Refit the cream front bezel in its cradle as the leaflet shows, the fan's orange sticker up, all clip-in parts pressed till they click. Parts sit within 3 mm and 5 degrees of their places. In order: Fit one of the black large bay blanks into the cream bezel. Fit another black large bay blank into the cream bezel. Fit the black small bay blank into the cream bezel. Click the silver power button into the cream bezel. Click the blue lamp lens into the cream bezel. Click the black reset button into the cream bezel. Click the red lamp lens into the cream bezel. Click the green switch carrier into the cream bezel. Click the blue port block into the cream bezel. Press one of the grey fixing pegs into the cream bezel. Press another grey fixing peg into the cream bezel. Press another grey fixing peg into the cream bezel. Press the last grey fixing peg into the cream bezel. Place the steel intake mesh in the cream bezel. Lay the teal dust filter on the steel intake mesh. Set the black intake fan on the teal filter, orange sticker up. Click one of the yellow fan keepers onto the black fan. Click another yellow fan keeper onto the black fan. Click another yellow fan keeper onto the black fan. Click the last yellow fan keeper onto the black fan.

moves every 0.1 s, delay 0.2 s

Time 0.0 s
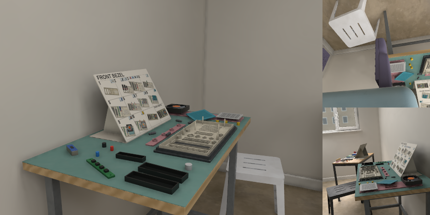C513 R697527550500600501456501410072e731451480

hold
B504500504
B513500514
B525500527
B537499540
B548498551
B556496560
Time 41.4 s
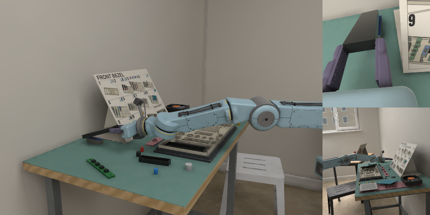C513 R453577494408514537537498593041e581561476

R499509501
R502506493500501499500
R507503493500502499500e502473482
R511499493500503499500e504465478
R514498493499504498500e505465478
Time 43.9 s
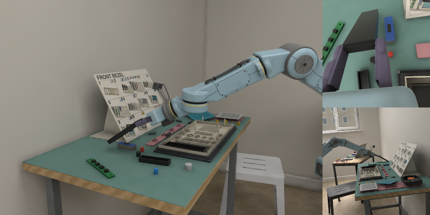C513 R479564469416543532534499594041e598514458

R486491451499485495500
R487493455499486495500
R491501470499490496500
R495509484500494498500
R498508494
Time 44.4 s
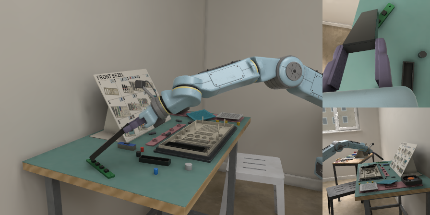C513 R471561441415553507507499600041e592526461

hold
R500500500
hold
R500501500
R501506499
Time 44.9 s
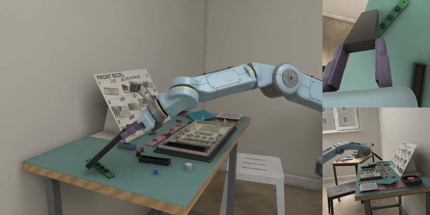C513 R469564437416555503502499600041e590530461

R501512499500500501500
R501515499
R503514500
R510508502499501499500
R517501505499501497500
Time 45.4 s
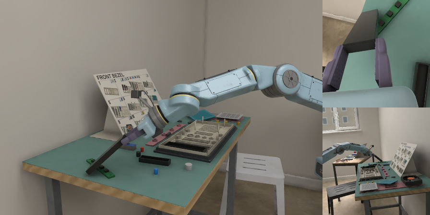C513 R470569437416554503502499600041e590530460

R521499507500500495500
R521499508500500495500
R521499509500500495500
R521499508500500495500
R521498508500501495500
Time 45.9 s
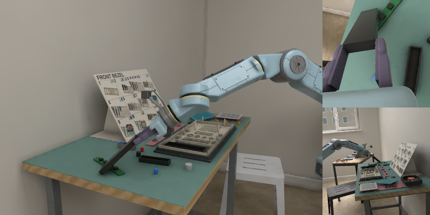C513 R480569440419558502502500600041e596516463

R521498507500501495500
R521498508500500495500
R519497507500500496500
R510493504500500497500
R500487500
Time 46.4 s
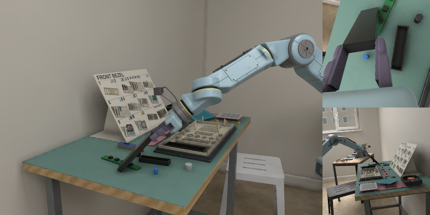C513 R490568444423563502503500600041e602507466

R496479499
R498474499
R500473501
R500474500
R500475500
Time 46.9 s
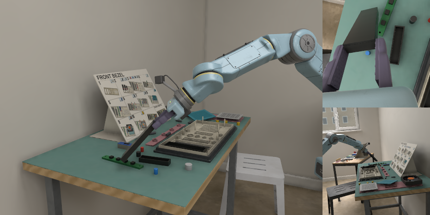C513 R491558444424565502503500600041e604504469

R500475500500501500500
R503477499499503496500
R507484497497506491500
R512497496493511486500
R516509494490516481500
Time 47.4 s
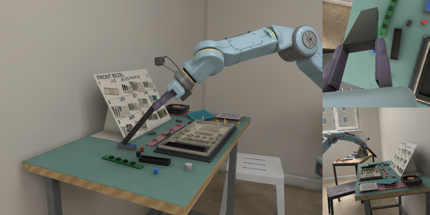C513 R492545444427568504506501600041e606501471

R517513493487518480500
R517514492485518481500
R518513493484519483500
R517513492482520484500
R516512491480521486500
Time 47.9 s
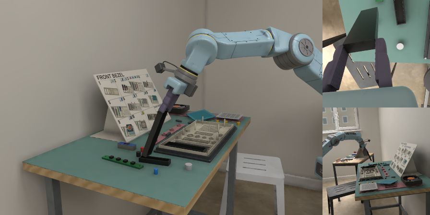C513 R501549441455589503538516591041e601508466

R514512491480522488500
R514511490479524489500
R513511489479524491500
R511511490479525493500
R510510489478526494500e508488522
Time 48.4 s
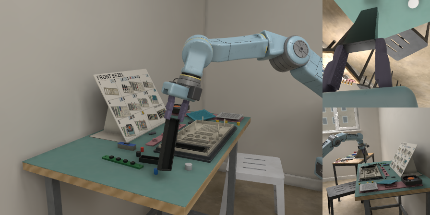C513 R509556435473595482576532556041e600509470

R508510489479526496500e510487522
R507510490479527498500e512486518
R506510489479528499500
R505510490480528500500
R503510490481528502500
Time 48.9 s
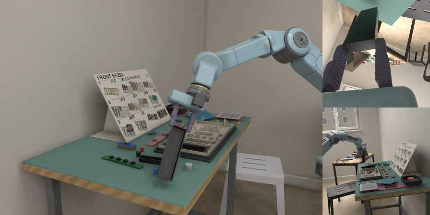C513 R514562429465584459593538498041e604503480

R502511489481528503500
R501511489482527504500
R500511489483527505500
R499511489484527506500
R498511489485526507500
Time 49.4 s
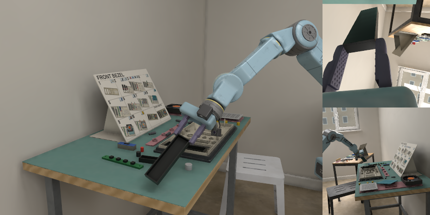C513 R515568424438566457574530440041e610497480

R496510490486526509500e499504468
R495510489487525509500e496509467
R495512488488524510500
R494512487490523510500
R493511487492522510500
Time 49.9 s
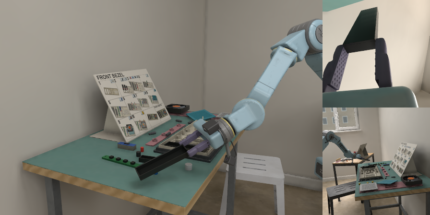C513 R513574418413544477532516407041e611497464

R493511486493521511500
R492511485495520511500
R492511485496519511500
R492511485498518511500
R493513487499516510500
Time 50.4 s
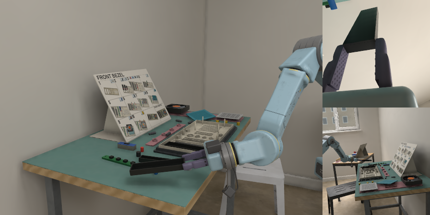C513 R510580411404525509492504400041e607509444

R496517491500511507500
R498519495e493524489
R499512498500501501500e495512498
hold
R500500500
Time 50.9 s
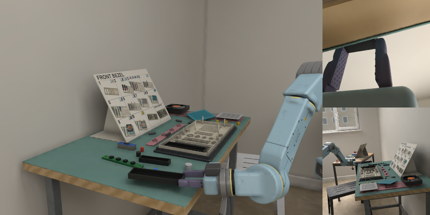C513 R508588406405513528472501404041e603526430

hold
R500501500
R500503500
R500506500
R500508500
R500507499500500500510
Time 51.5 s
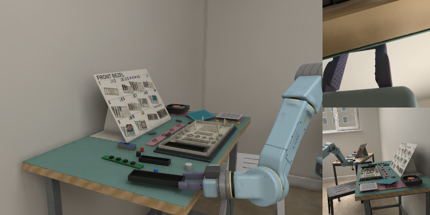C513 R508590406405513528472500404041e603528430

R500504500500500500507
hold
hold
R500499500
R500490499
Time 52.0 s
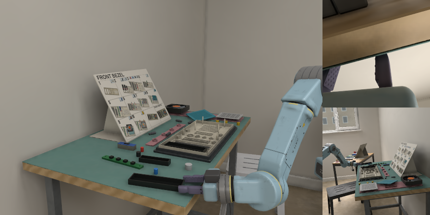C513 R508592406405513528472500404048e602529429

R499481499500501500496
R497483502498506497500
R495491504495512494496
R494497505493514494500
R494499506492514494494
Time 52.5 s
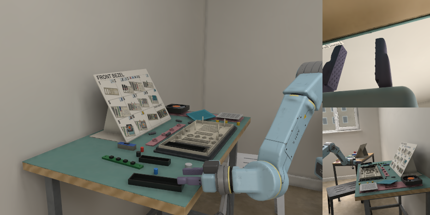C513 R506585407409518536463498407040e603526430

R494499507491515494500
R493500507489514495488
R490499507485513494500
R486496509481511492483
R483496509480503488500
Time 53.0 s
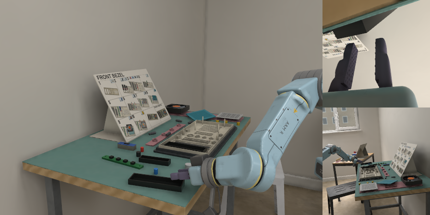C513 R502585411424537553439486422022e600533431

R482496508482494484493
R485495506487487483500
R489496503493483484500
R492496502499481485500
R494497502502480486500
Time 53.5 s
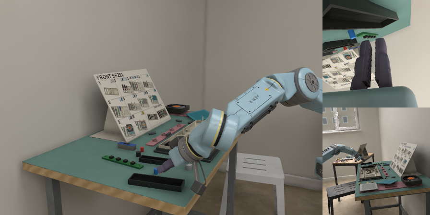C513 R495583415434567534440481422007e594533442

R494497502504480487500
R495499503505482488500
R496506502505487492500
R498512501503493496500
R499509500501497498500
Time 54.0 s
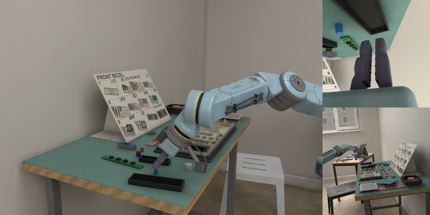C513 R492582416444581517468498405007e590537450

R500504500
hold
hold
R499507499
R499514499501500500500
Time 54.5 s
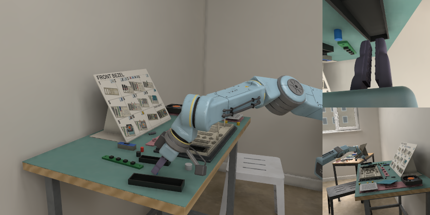C513 R491585416446583516472500404007e589540450

R499516499
R500512499500499500504
R500509499
R499506498500500500510
R499503498
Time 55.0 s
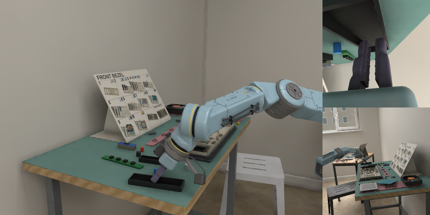C513 R491591416446583516473501404011e588543450

R500502499
hold
R500500500
R500492500
R501482501501500500500
R503476507503502500500
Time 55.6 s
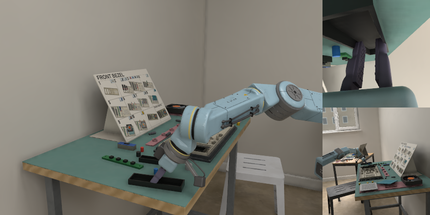C513 R491592415446582516472501404016e588544449

R507478515506506499500
R513486531511511496500
R518493544516514495500
R521496550516515495500
R522496550514513495500
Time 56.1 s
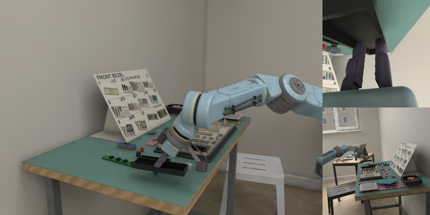C513 R494582422450582529464511407016e590538450

R522496550510510496500
R521497549506508498500
R520497548502506499500
R520498548498503500500
R520499547495500502500
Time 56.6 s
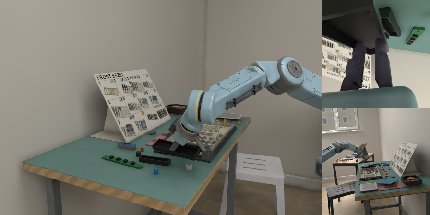C513 R507580451465575556446533422016e593521466

R519499545491497503500
R519499544487494505500
R518499542485492506500
R515503535486492506500
R511510527488494505500
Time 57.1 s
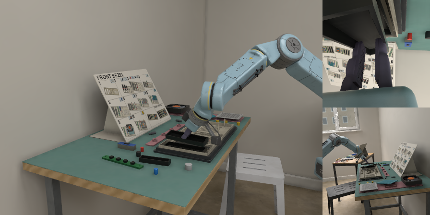C513 R518580476457580542449516416016e606503492

R506516514493496503500
R502517504
R500512500
hold
hold
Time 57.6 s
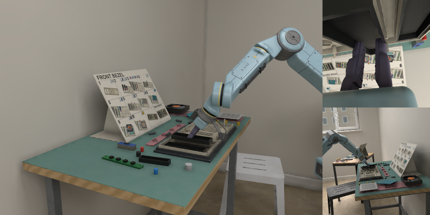C513 R522586486449582526455501410016e610501502

hold
R498503501
R497506501
R498508501
R499508500
R500510500
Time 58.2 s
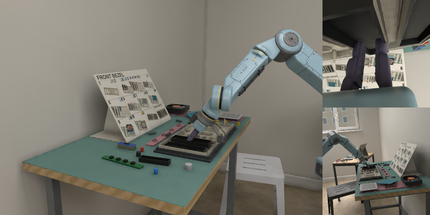C513 R521588486449582526455501411016e609503503

R500512500
R500513500
R500512500
hold
hold
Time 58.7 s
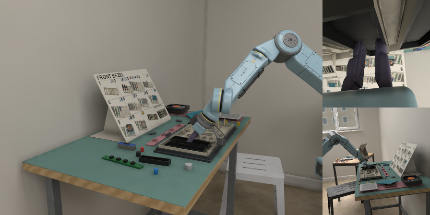C513 R521589486448581527455501411015e608503502

R500504500
R500498500
R500496500
hold
hold
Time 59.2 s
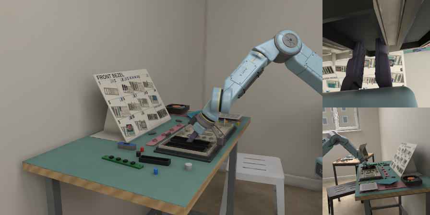C513 R521589486449582527455501411016e608503502

hold
R500499500
R500498500
hold
hold
hold
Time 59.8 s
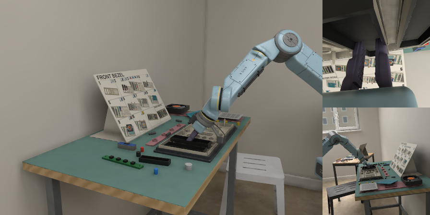C513 R521588486449582526455501411016e609502502

R500493500
R500488500
R500490500
hold
hold
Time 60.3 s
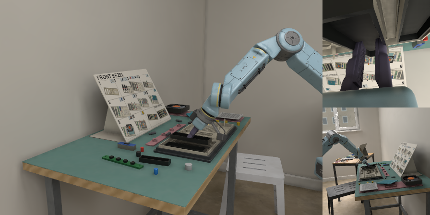C513 R521585486449582526455501411016e610501502

hold
R501505500500500499500
R501509500500500498500
R500511500
R500509500500500499500
R500509499
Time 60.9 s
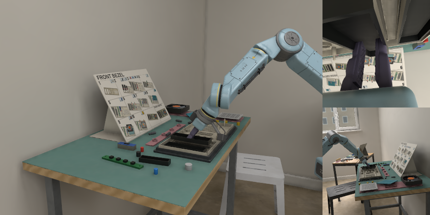C513 R521587486451583526455502411016e609502502

R500510500
R500511500e495506503
R500513501
R500513501
hold
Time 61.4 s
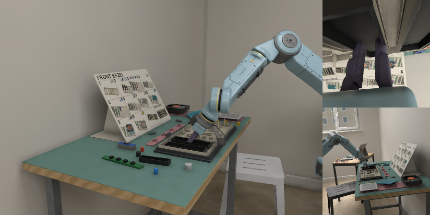C513 R521590486451583526455502411016e607504503

hold
R499505501
R499499501
R499497501
hold
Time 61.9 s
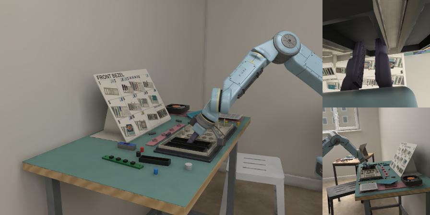C513 R521590486451583526455502411016e607504503

hold
hold
R499497500
R499495500
hold
hold
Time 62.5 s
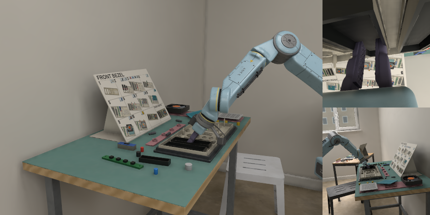C513 R521590486452584526455502411016e608504503

hold
R499501501
R499504501501500500492
R499504501500500500492
R500502500500500500500
R500501500500500500504
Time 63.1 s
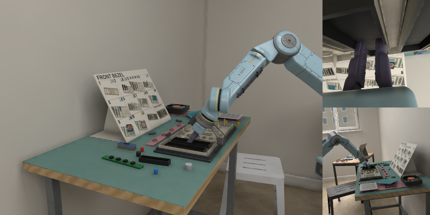C513 R521590486452584526455502411009e608504503

R500499500
R501492501
R500485500500500500505
R492482491500499500500
R481485480500498500509
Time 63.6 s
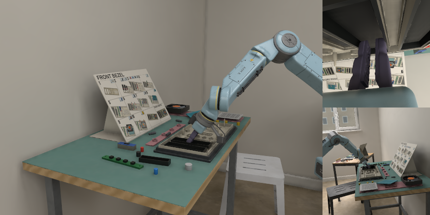C513 R521587486452584526455502411014e609502503

R474491471500497501500
R470495467500497501512
R468497464500497501500
R467497463500497501509
R468497464500496501500
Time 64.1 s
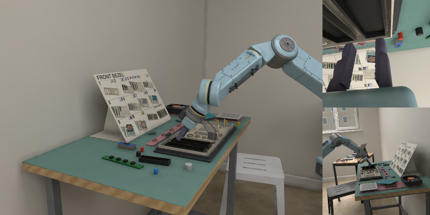C513 R509582473450583524459502409032e603507497

R468498465500496501500
R470498467500497501500
R473499469500497501500
R482506480
R491513492
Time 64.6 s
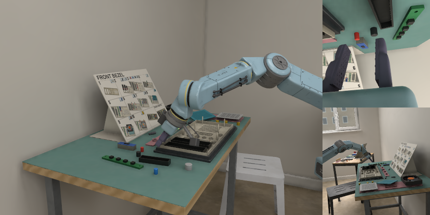C513 R492580454448583521465501406038e591523481

R497509498
hold
hold
hold
hold
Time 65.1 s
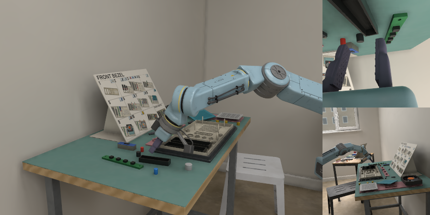C513 R488584450447583520466501406038e588531475

R500500500
R500504500500499500500
R500511499
R500515499499499500500
R501515499
R501512501500499500493
